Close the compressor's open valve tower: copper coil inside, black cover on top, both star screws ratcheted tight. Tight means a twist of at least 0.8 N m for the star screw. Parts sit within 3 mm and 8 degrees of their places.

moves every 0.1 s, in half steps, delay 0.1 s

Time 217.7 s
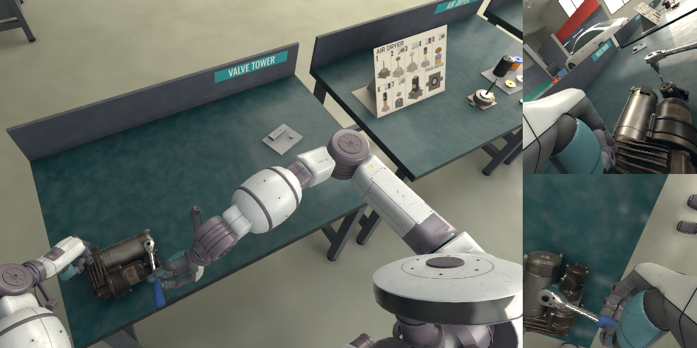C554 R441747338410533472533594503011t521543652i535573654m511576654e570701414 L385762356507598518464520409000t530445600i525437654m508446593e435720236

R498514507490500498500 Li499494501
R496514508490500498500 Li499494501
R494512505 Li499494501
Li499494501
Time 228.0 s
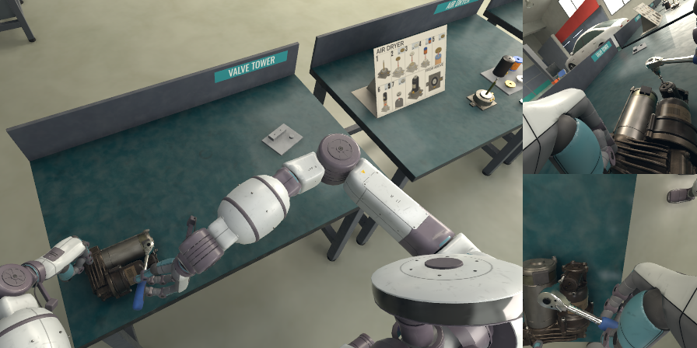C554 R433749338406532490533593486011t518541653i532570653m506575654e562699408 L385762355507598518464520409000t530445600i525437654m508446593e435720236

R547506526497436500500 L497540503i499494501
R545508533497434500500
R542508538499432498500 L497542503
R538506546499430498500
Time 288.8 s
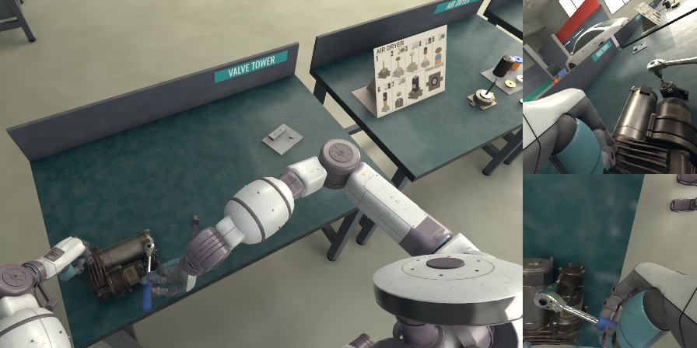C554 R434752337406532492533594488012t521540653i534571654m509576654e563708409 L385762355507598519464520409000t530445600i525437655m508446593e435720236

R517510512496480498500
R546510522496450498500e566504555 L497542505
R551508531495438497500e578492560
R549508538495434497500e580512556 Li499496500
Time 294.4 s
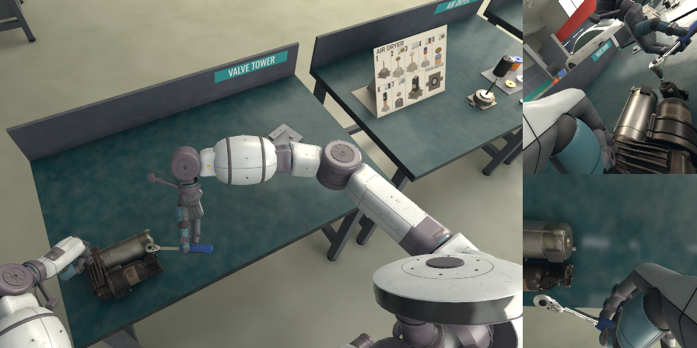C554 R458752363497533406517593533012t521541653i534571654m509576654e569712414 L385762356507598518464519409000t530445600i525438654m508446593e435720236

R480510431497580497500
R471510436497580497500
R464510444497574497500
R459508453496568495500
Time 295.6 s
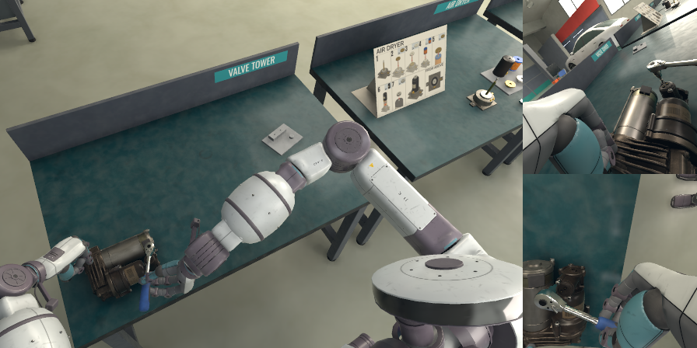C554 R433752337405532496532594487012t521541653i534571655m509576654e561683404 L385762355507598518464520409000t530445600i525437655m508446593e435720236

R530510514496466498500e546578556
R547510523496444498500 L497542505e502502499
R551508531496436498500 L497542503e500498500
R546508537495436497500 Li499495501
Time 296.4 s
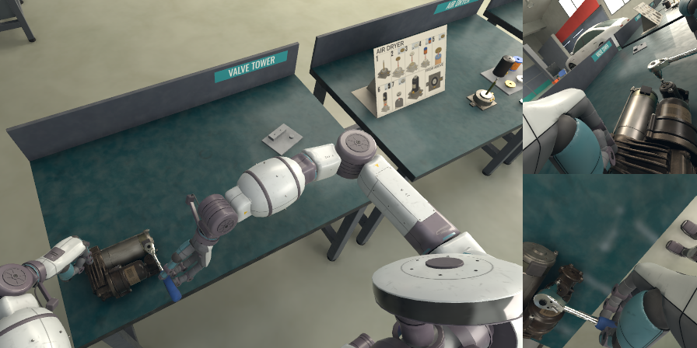C554 R448752343427533441535593509012t521541653i534571654m509576654e579710421 L385762356507598518464520409000t530445600i525437654m508446593e435720236

R521508570496424495500
R514510577496420495500
R504512577497422497500
R492512576497422497500
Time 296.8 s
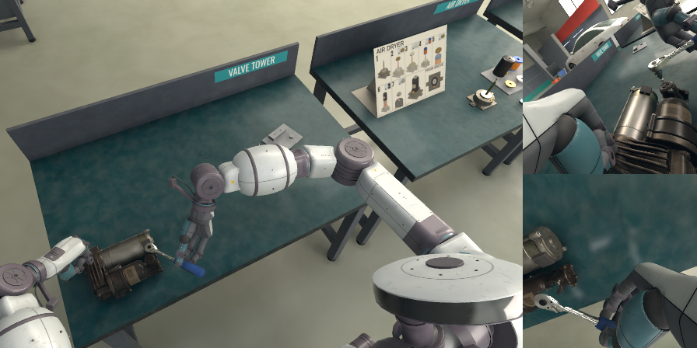C554 R457752355469533411526593526012t521541653i534571654m509576654e578717419 L385762356507598518464519409000t530445600i525437654m508446593e435720236

R483508568499428496500
R477508557499438496500
hold
R497510490500512497500
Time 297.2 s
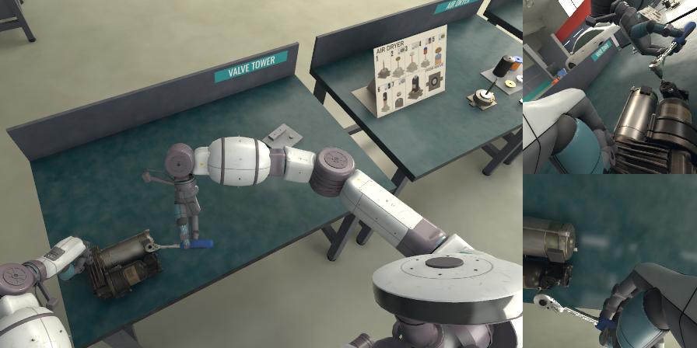C554 R458752369517532407511593534012t521541653i534571654m509576654e560715406 L385762356507598518464519409000t530445600i525438654m508446593e435720236

R505512459502548499500e571532558 Li499495501
R504510445500568497500e590534566
R496508436499576496500
R487508430499580496500 L496542501
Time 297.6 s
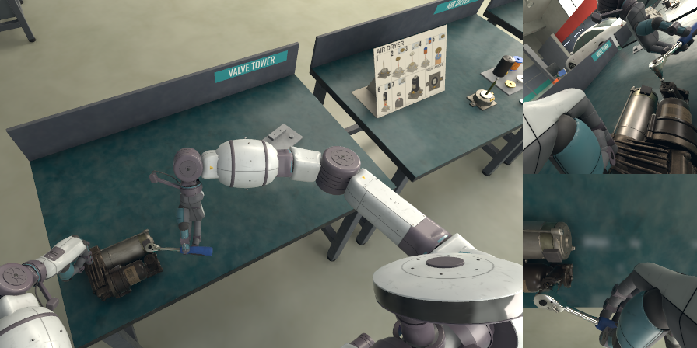C554 R458752362493533406518593531012t521541653i534571654m509576654e570719414 L385762356507598518464519409000t530446600i525438654m508446593e435719236

R477510431497580497500 Li499494501
R469508437497578497500 L496544501
R463510445497574497500
R456510453497570497500
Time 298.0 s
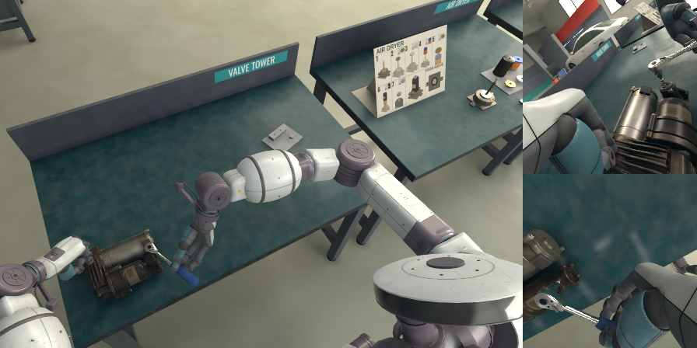C554 R453752348443533425532593516012t521541653i534571654m509576654e581719421 L385762355507598518464520409000t530445600i525437654m508446593e435719236

R450508458496568495500
R445510465496568495500
R442512470497568497500e433466456
R440512477497566497500e426510447
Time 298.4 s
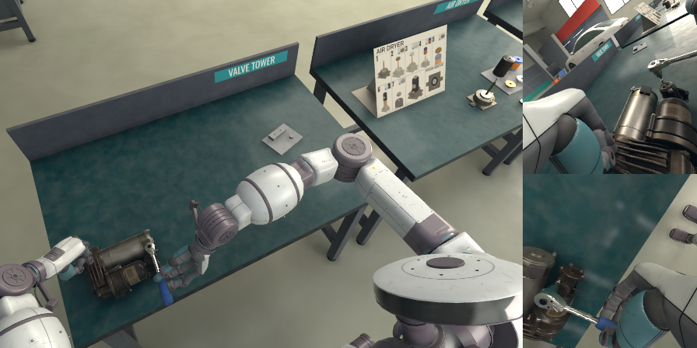C554 R442752340413532462535594499012t521541653i534571654m509576654e574708417 L385762355507598518464520409000t530445600i525437655m508446593e435719236

R440512487497562497500e423522441
R451512494497550497500
R487508503496512498500
R521508513495472497500e541508534 Li500496501
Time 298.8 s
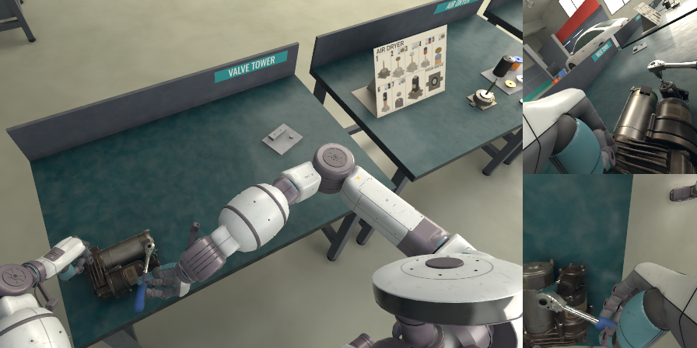C554 R431752337405532501531594485012t521541653i534571654m509576654e559709406 L385762355507598519464520409000t530445600i525437655m508446593e435720236

R547508523495446497500e568498555 L497542505
R552508532496436498500e579496559
R549510538496434498500e577518553
R545508546495432497500e564542540
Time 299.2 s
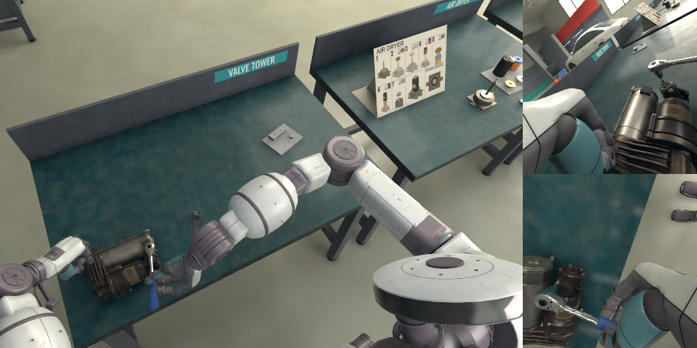C554 R440752338410533472535594496012t521541653i534571654m509576654e570708415 L385762356507598518464520409000t530445600i526437654m508446593e435719236

R542510551496430495500e550552529
R536510556497430497500
R529512564497426497500 Li499496501
R521508573496422495500
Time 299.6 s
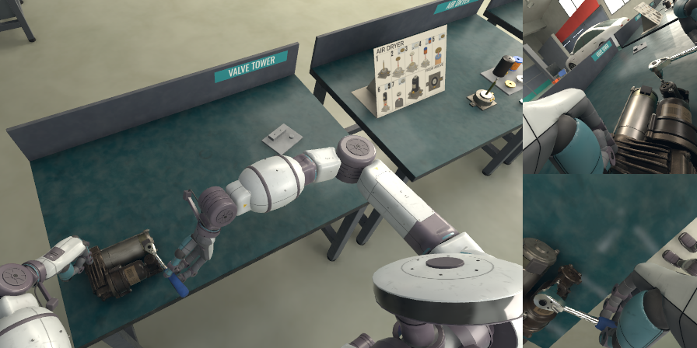C554 R451752345435533432534593513012t521541653i534571654m509576654e581716421 L385762356507598518464520409000t530445600i526437654m508446593e435720236

R512508581496420495500
R499510578497422497500
R490514576497422497500
R482510566499430496500e402464431
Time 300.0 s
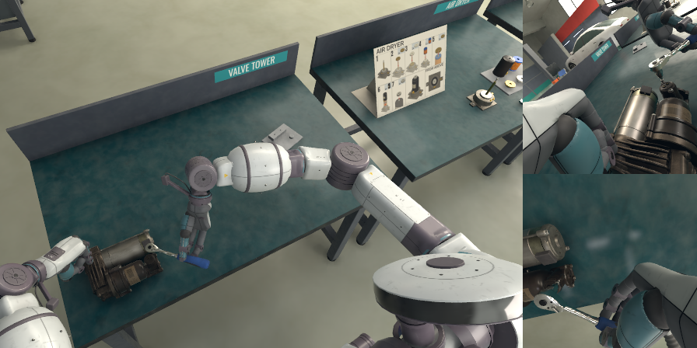C554 R458752359483533407522593529012t521541653i534571654m509576654e574720417 L385762356507598518464519409000t530445600i525438654m508446593e435719236

R477510557499440496500e404456424
R483508527500472497500e450476458 Li499495501
R495512488500516497500
R504512461502550499500
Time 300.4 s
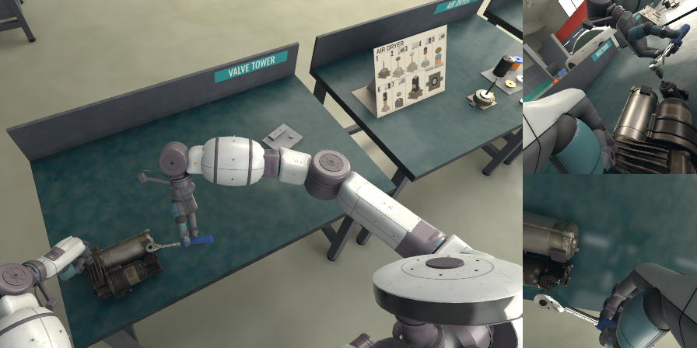C554 R458752370521532408510593535012t521541653i534571654m509576654e558714405 L385762356507598518464520409000t530445600i525437654m508446593e435719237

R503510446500568497500
R495508434499576496500
R484508430499580496500 Li499494501
R474508431499582496500e547482529
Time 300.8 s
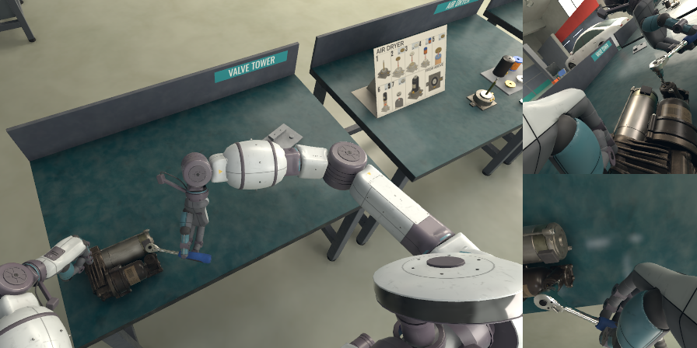C554 R458752358479533408523593528012t521541653i534571654m509576654e575718418 L385762356507598518464519409000t530446600i525438654m508446593e435719237

R465508438497580497500e519464513 L496544501
R460510448497574497500
R455512454497570497500
R450512461497568497500
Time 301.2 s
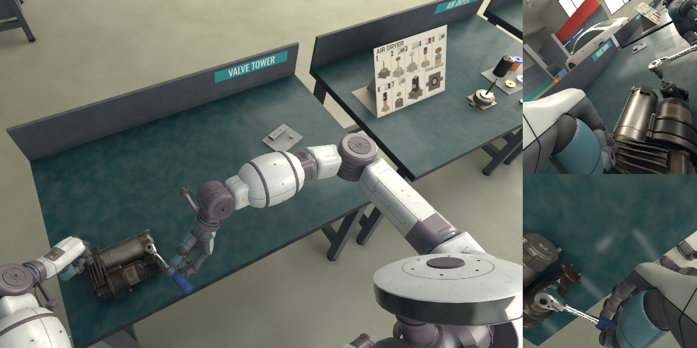C554 R450752345432533434534593512012t521541653i534571654m509576654e581712421 L385762355507598518464520409000t530446600i525437654m508446593e435719236

R448510468497566497500
R443510474497566497500e434464454
R438510481496566495500e427516449
R440512487496562495500e427542446
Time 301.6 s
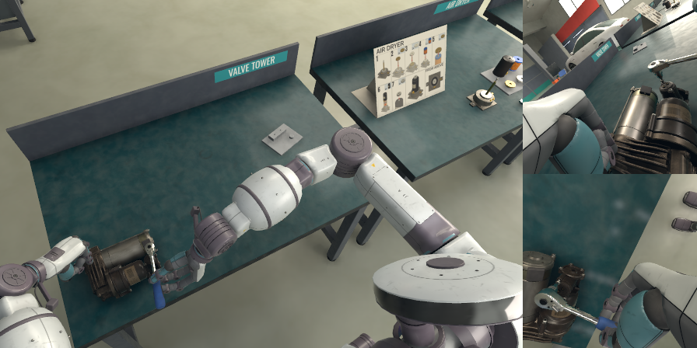C554 R439752338409532473534594495012t521541653i534571654m509576654e570700414 L385762355507598518464520409000t530446600i525437654m508446593e435719236

R451510497496550498500e439526451
R488510505497512500500
R524508514496472498500
R546508524495446497500 L497542505
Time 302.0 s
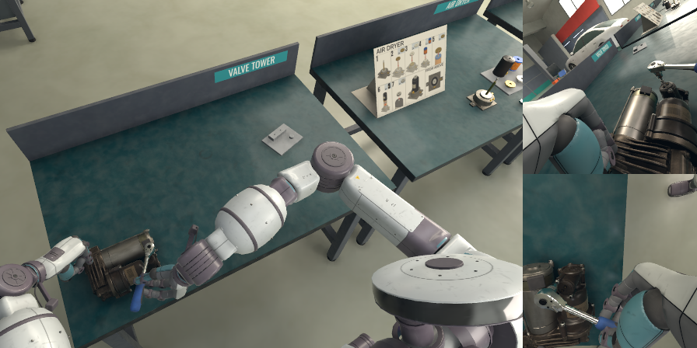C554 R431752337405532501532594485012t521541653i534571654m509576654e559705406 L385762355507598519464520409000t530445600i525437655m508446593e435720236

R552508532495436497500
R549512538496434498500e577528553
R545510546496432498500e564528540 L496542501
R540510552497432497500
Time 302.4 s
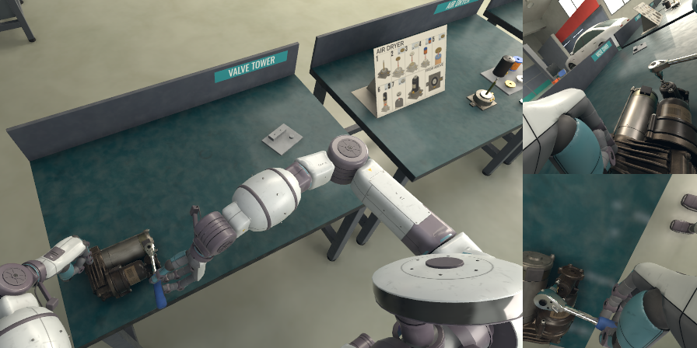C554 R443752339414533461536593499012t521541653i534571654m509576654e574710417 L385762356507598518464520409000t530446600i525438654m508446593e435720236

R536510556497432497500
R528510562496430495500
R521510573496424495500
R513510579497420497500
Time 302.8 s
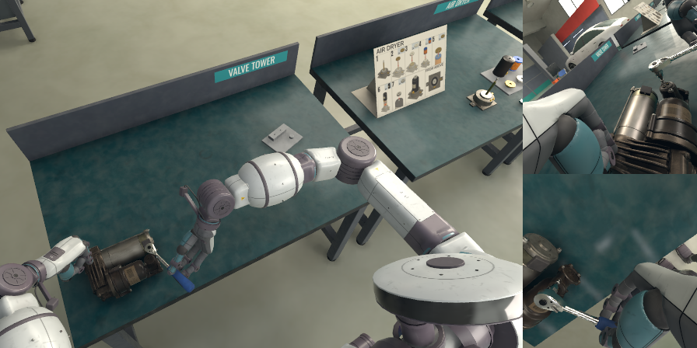C554 R453752348444534424532593517012t521541653i534571654m509576654e581717421 L385762356507598518464520409000t530445600i525438654m508446593e435719236

R502512578497422497500
R491512577497422497500
R482510569499428496500e402464431 Li499494501
R477510557499438496500e401444423 Li499494501
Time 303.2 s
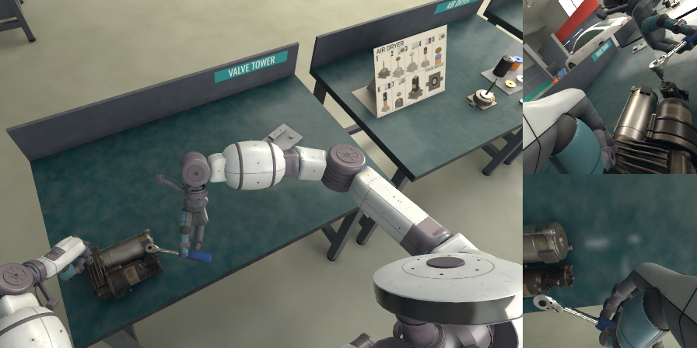C554 R458752363495533406518593532012t521541653i534571654m509576654e570719414 L385762356507598518464519409000t530446600i525438654m508446593e435719236

R480508539500458497500e424450438 Li499494501
R485508523500480497500e462474464 Li499494501
Li499494501
R493510504
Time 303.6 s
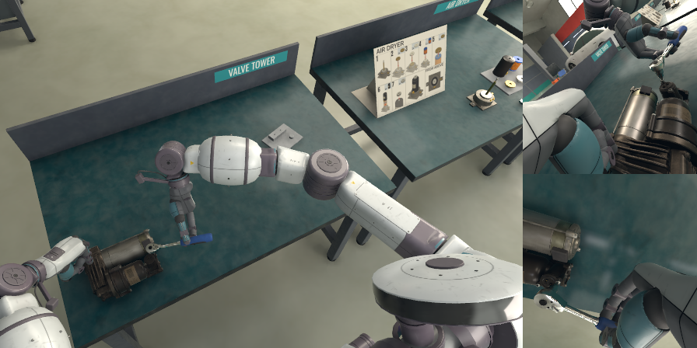C554 R457752371525532409507593535012t521541653i534571654m509576654e555710402 L385762356507598518464520409000t530445600i525437654m508446593e435719236

Li499494501
R496510493502512496500 Li499494501
R503510475502532496500 Li499494501
R506510457500554497500 Li499494501
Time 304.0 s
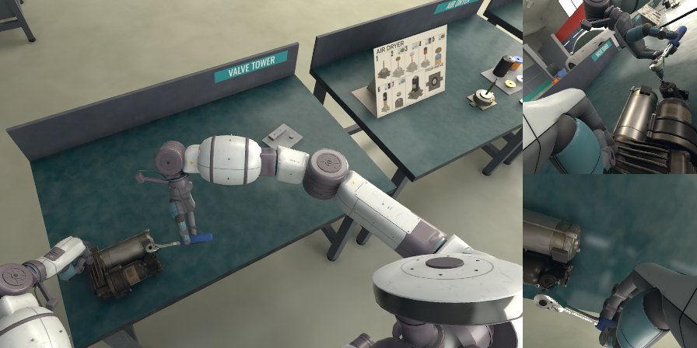C554 R457752371523533408508593535012t521541653i534571654m509576654e557710404 L385762356507598518464520409000t530445600i525437654m508446593e435719236

R503510443500568497500 Li499494501
R496508436499576496500 Li499494501
R487508430497580497500e567488544
R475510432497582497500
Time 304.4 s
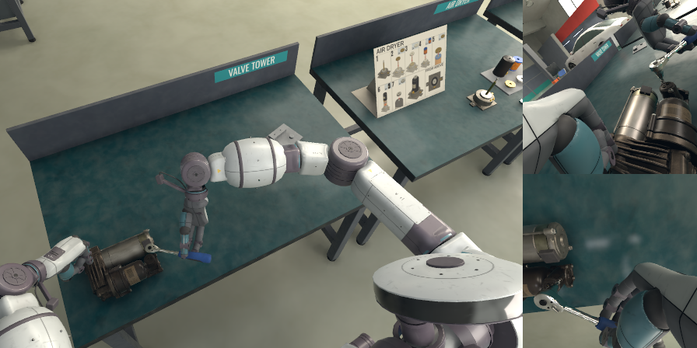C554 R458752358481533408522593529012t521541653i534571654m509576654e575712418 L385762356507598518464519409000t530445600i525437654m508446593e435720236

R468510439497580497500 Li499494501
R463510448497572497500 Li499494501
R459510456499566496500 L496544501
R454510463498564494500
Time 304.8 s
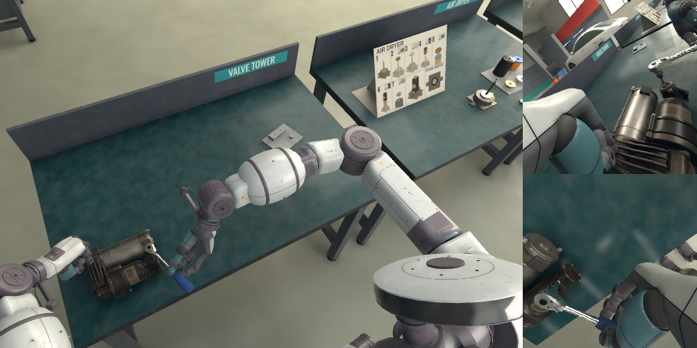C554 R451752345434532432533594512012t521541653i534571654m509576654e581704421 L385762355507598518464520409000t530445600i525437654m508446593e435719236

R451508468496564495500e449414457
R447510473497562497500
R444510479497562497500e433450441 Li499495501e500506503
R443512484497560497500t513546477i498487495m498471483e431506448
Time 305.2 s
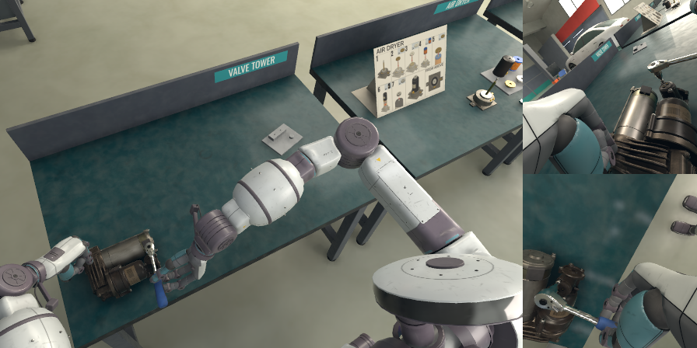C554 R440752339411532469535594496012t521541653i534571654m509576654e571686413 L385762355507598518464520409000t530445600i525437655m508446593e435719236

R444512492497558497500e436544457
R467512498e463570484
R505508509496492498500e516562526
R538510518496456498500e561546559
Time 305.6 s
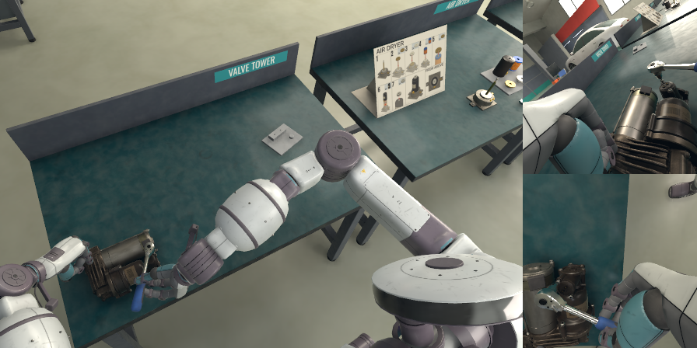C554 R431752337405532503532594485012t522541653i534571654m509576654e559692404 L385762355507598519464520409000t530445600i525437655m508446593e435720236

R551506528496440498500 L497542505
R551510533495436497500
R544510539496436498500 Li499495501
R542510545496434498500e559580540
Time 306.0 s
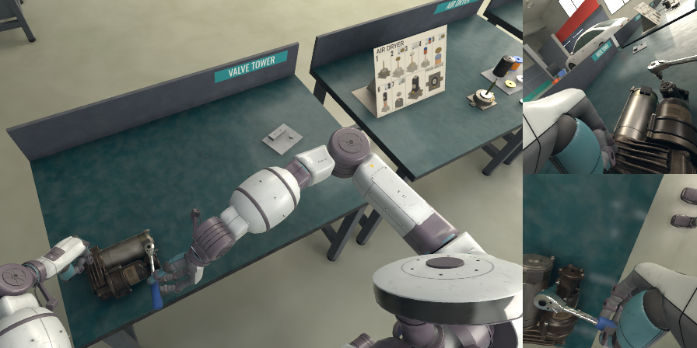C554 R441752339412533467536593497012t521541653i534571654m509576654e572700415 L385762356507598518464520409000t530445600i525437654m508446593e435720236

R539510554496432498500e546580527
R534510560496430495500e526566513
R526510564497428497500e506546501
R518512573497422497500
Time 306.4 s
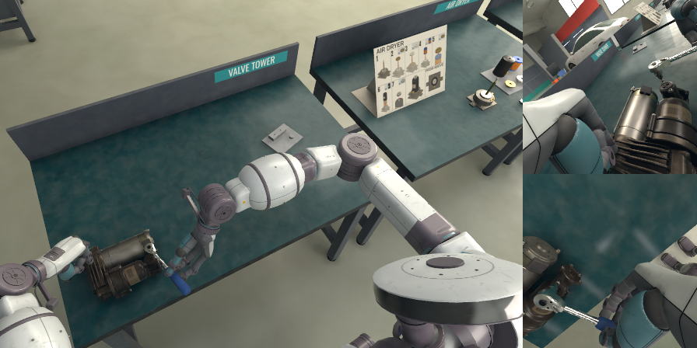C554 R452752347438533429533593515012t521541653i534571654m509576654e581714421 L385762356507598518464520409000t530445600i525438654m508446593e435719236

R509512578497420497500
R499510578497422497500
R488510574499424496500
R481508565499432496500 Li499494501
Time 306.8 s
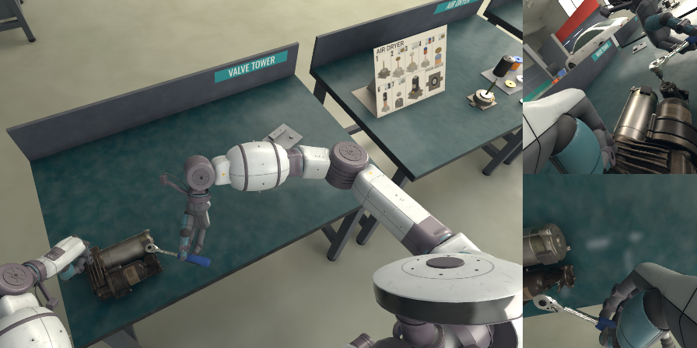C554 R458752361487533407520593530012t521541653i534571654m509576654e573718416 L385762356507598518464519409000t530445600i525438654m508446593e435720236

R478508549499446496500 Li499494501
R489510514499486496500e471502474 Li499494501
R499510477502528496500 Li499494501
R506512454502558499500
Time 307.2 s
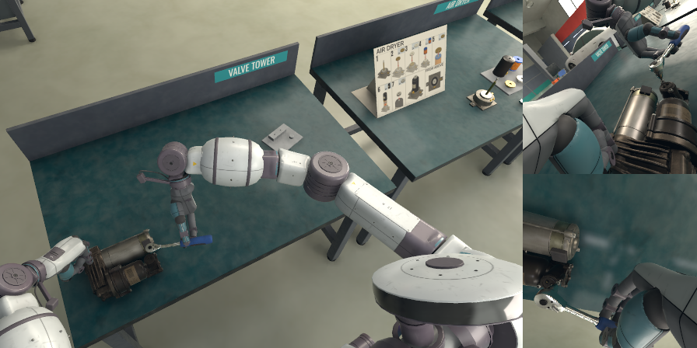C554 R457752369520532407510593535012t521541653i534571654m509576654e558715405 L385762356507598518464520409000t530445600i525437654m508446593e435719237

R502510439500572497500
R494508433499578496500
R483508431497580497500
R474510433497580497500
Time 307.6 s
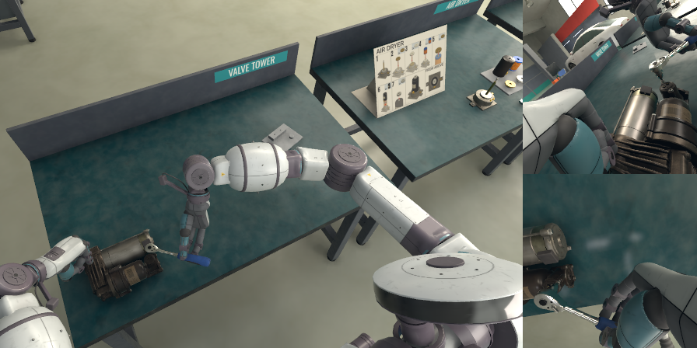C554 R457752357475533409524593527012t521541653i534571654m509576654e576721418 L385762356507598518464519409000t530445600i525438654m508446593e435720236

R465510441497578497500 Li499494501
R460510448497572497500 Li499494501
R455508457496568495500 L496542501i499494501
R448508462496568495500e453440474
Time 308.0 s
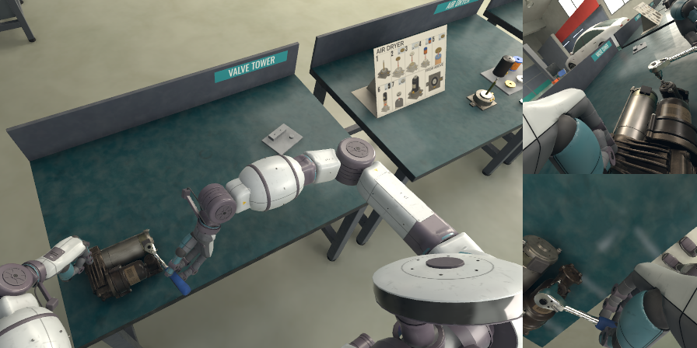C554 R449752344430532437534594510012t521541653i534571654m509576654e580717421 L385762356507598518464520409000t530445600i525437654m508446593e435720236

R444510466497568497500e437462461
R442512473497568497500e428516450
R442514480497564497500e425544443
R441512488497560497500e429524442 Li499495501
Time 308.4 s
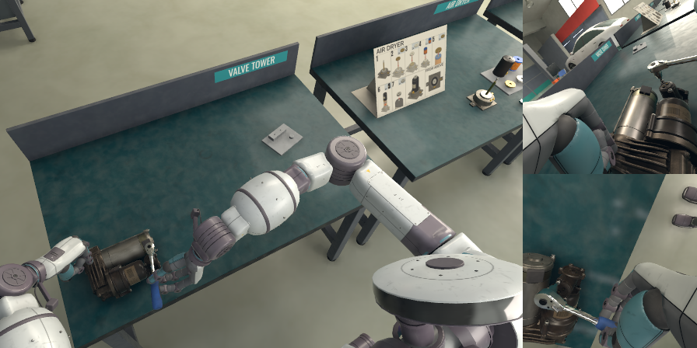C554 R438752338408532477534594493012t522541653i534571654m509576654e568711413 L385762355507598518464520409000t530445600i525437655m508446593e435720236

R462508498496538498500
R501508507496496498500
R534508516495460497500e556498547
R552508525495440497500e575482560
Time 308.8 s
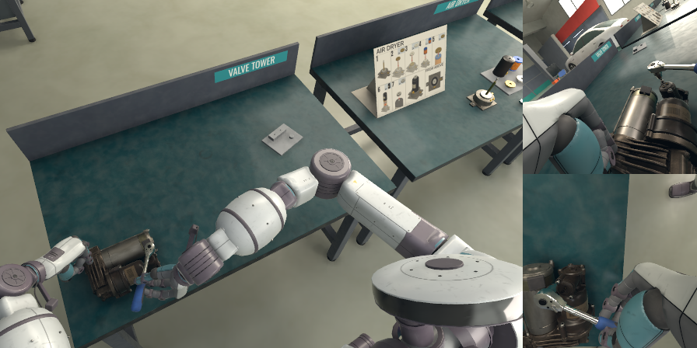C554 R432753337405532499532594486012t522541653i534571654m509576654e560713407 L385762355507598519464520409000t530445600i525437655m508446593e435719236

R553508534496434498500e579484559
R549510540496432498500e575514550
R545508549496430495500 L497540503
R539508554496430495500
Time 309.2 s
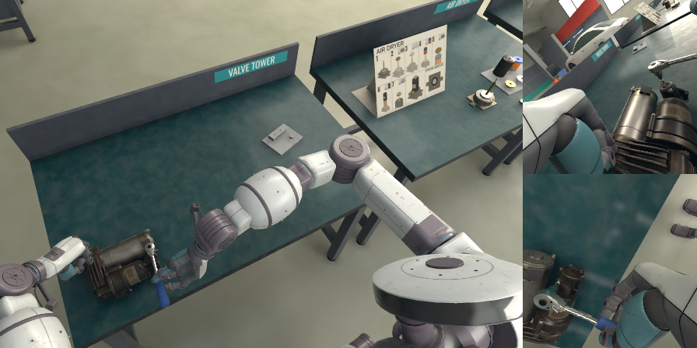C554 R444753340416533457535594501012t521541653i534571654m509576654e575711418 L385762355507598518464520409000t530445600i525437655m508446593e435720236

R534508560496428495500 L497542503
R527510568497424497500 Li499495501
R518510573497422497500
R508512576497422497500
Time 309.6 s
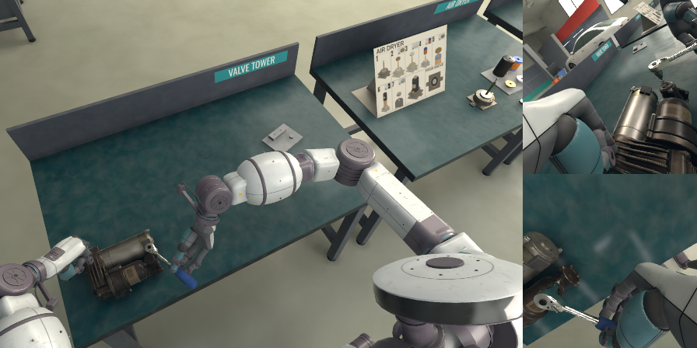C554 R454752350450534420531593520012t521541653i534571654m509576654e580719421 L385762356507598518464520409000t530445600i525437654m508446593e435720236

R497512578497422497500
R487512575497424497500 L496542501
R479510566499432496500e401458426
R478510546499450496500e413458432
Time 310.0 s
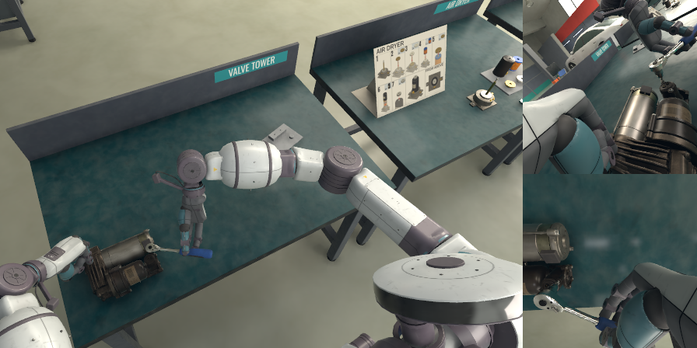C554 R458752365501533406516593533012t521541653i534571654m509576654e567719412 L385762356506598518464519409000t530445600i525438654m508446593e435720236

R488506510500490497500e478484482 Li499494501
R500510474502530496500
R505510452503560497500
R501510438500574497500
